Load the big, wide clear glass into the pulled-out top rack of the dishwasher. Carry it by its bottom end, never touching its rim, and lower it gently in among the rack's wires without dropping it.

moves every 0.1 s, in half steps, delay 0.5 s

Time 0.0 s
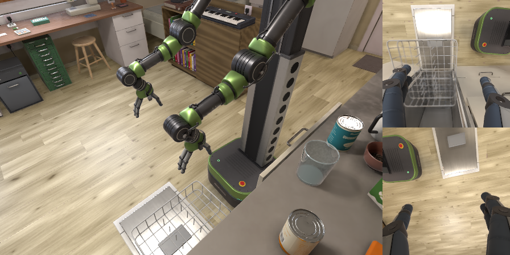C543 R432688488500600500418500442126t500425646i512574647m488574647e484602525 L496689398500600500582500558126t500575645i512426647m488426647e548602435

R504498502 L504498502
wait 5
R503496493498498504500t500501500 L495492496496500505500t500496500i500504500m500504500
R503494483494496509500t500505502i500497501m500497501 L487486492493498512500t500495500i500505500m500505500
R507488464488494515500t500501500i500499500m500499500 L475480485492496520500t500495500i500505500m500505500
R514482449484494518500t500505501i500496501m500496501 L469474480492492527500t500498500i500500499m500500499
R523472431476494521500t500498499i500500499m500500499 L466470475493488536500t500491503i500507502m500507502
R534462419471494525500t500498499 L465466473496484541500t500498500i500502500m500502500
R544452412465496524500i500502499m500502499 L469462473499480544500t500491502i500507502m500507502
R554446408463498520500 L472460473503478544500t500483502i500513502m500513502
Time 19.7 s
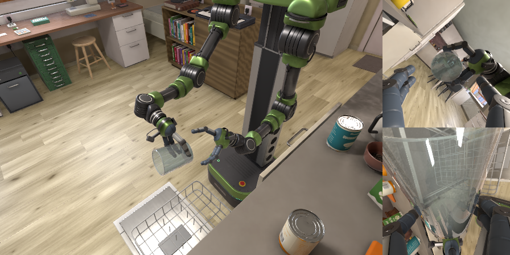C543 R483667390547578459448562558083t500451645i512551647m488550646e494644496 L500671401419483444471429564117t500567645i512433646m488433646e611689483

L455486473t500494501i500505501m500505501
L464488479t500486502i500511502m500511502
Lt500501500i500500499m500500499
L489496495i500497499m500497499
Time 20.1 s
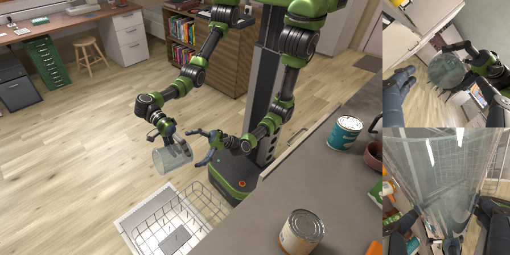C543 R483667390547578459448562558083t500451645i512551647m488550646e494644496 L491670396419483445471430565111t500564646i512436647m488436647e604690476

hold
Lt500499499i500503500m500503500
hold
hold
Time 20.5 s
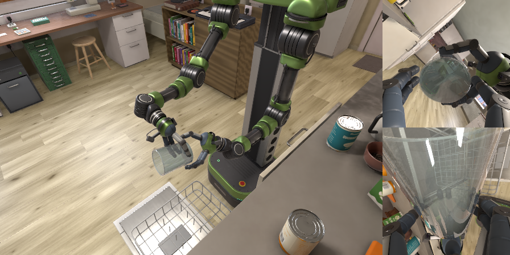C543 R483667390547578459448562558083t500451645i512551647m488550646e494644496 L485668391419483445471429565095t500555647i512443648m488443648e599690470

Lt500496500i500504500m500504500
Lt500496500i500504500m500504500
L499496503498502501500t500496500i500504500m500504500
Lt500496500i500504500m500504500
Lt500496500i500504500m500504500
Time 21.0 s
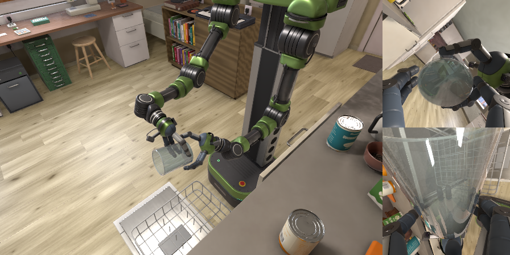C543 R483667390547578459448562558083t500451645i512551647m488550646e494644496 L484668391419483445471429564096t500557646i512444647m488444647e598690470

L502498503500500500500t500496500i500504500m500499500
Lt500496500i500499500m500499500
Lt500496500
Li500504500m500504500
Lt500488500i500512500m500511500
Lt500479499i500519500m500518500
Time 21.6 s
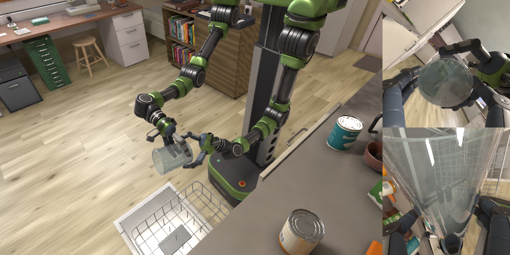C543 R483667390547578459448562558083t500451645i512551647m488550646e494644496 L484668391418483445471430565087t500552646i512448647m488447647e598690470

Lt500477498i500519500m500518500
Lt500476497i500520499m500519499
Lm500519499
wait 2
R499496503t500512500i500491500m500489500
Rt500501500i500500501m500500501
Rt500498500i500501500m500501500
Rt500497500i500502500m500502500
Rt500496500i500503500m500503500
Rt500491500i500507500m500507500
Ri500508500m500507500
Ri500505500m500504500
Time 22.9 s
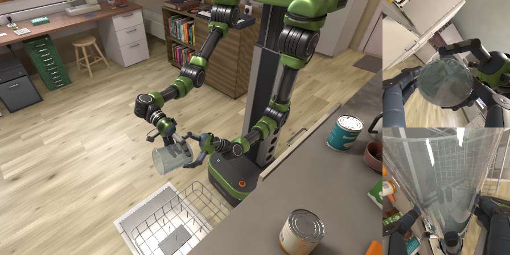C543 R483667390547578459448562558086t500449645i512553647m488552647e494644495 L484668391418483445471430565082t500548645i512449647m488449647e598690470

Ri500500499
hold
R501494509t500491500i500507500m500509500
R497482517t500487500i500512500m500513500
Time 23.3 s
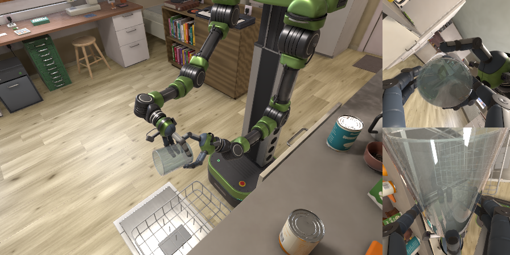C543 R482667390547578459448562558100t500442646i512560647m488558647e494644495 L484668391418483445471429565082t500548645i512449647m488448646e598690470

R491464530
R484446545
R481434554
R479430558
R480434552 L499504503499500498500
R484446545 L501520502502500496500
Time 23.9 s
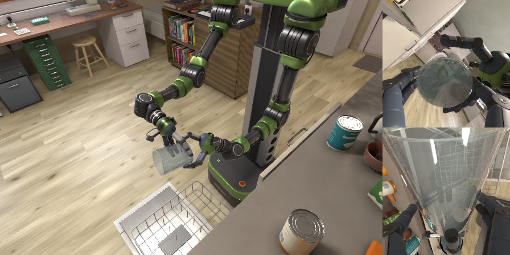C543 R482666391547578459448562558123t500430646i512570647m488570647e494645496 L484668391418483445471429565082t500548645i512449647m488448646e598690470

R490464531 L506536501505498487500
R495480518 L510550500507498478500
L516552502510496469500
L519546504510496462500
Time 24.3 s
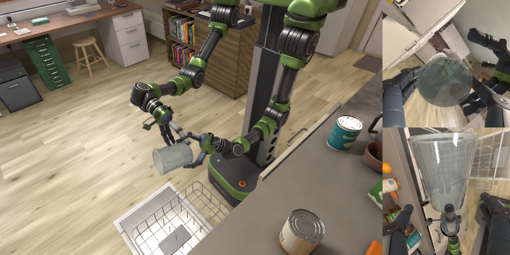C543 R479656399547578459448562558126t500427645i512572646m488572647e492648500 L484668391418483445471430565082t500548645i512449647m488448646e598690470

L521540505511494459500
L517536508512494458500
L514536507515494458500
L511538505519496460500
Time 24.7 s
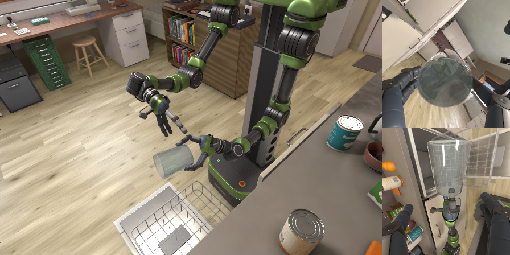C543 R477650403547578459448562558126t500427645i512572646m488572647e491648501 L485675391417492444465430563082t500548645i512449647m488448646e600690472

L509542503520496462500
L508546502524498464500
L506546501526498463500
L504546499529498464500
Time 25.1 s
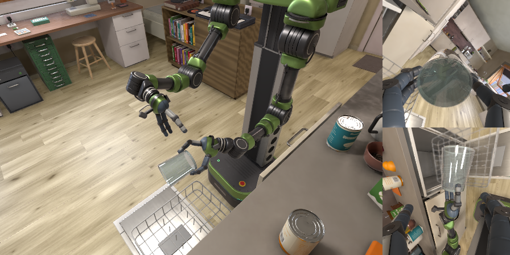C543 R477650403547578459448562558126t500427645i512572646m488572647e491648501 L488683391420515442447437557082t500548645i512449647m488448646e603690475

L501546497531498464500
L499544496531498464500
L498542497534498465500
L495540496534498465500
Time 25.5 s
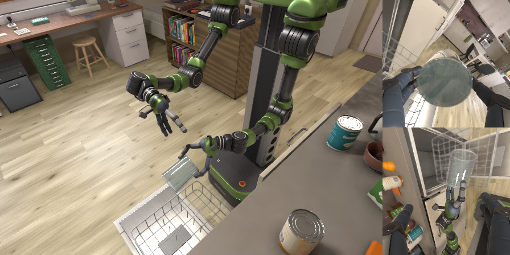C543 R477650403547578459448562558126t500427645i512572646m488572647e491648501 L489691392427539444433443549082t500548645i512449647m488448646e603690474

L494540499534496465500
L494540502531496464500
L495540503531494464500
L496538505531494464500
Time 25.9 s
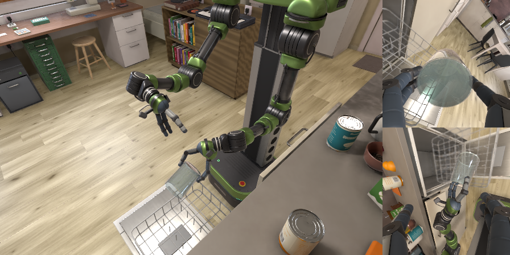C543 R477650403547578459448562558126t500427645i512572646m488572647e491648501 L489700391437562452422451539082t500548645i512449647m488448646e598690469

L498538508531492464500
L502540511530492463500
L506544513530492463500
L510546515530492463500
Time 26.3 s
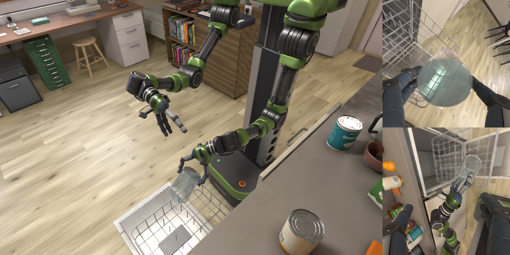C543 R477650403547578459448562558126t500427645i512572646m488572647e491648501 L488707391453581465413461529082t500548645i512449647m488448646e590689462

L515548519529492464500
L519548521526492468500
L522544521521494474500
L521538520515496480500
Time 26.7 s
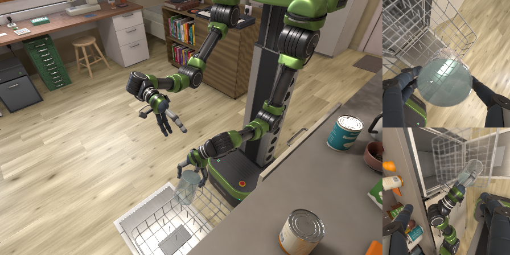C543 R477650403547578459448562558126t500427645i512572646m488572647e491648501 L488715392472594479405476520082t500548645i512449647m488448646e583687456

L516528516510498486500
hold
hold
L502498503
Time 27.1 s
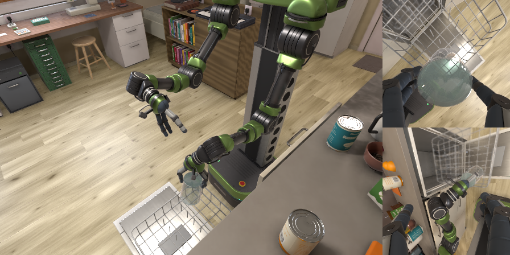C543 R477650403547578459448562558126t500427645i512572646m488572647e491648501 L491724395492600494401493513082t500548645i512449647m488448646e577684452

hold
hold
hold
hold
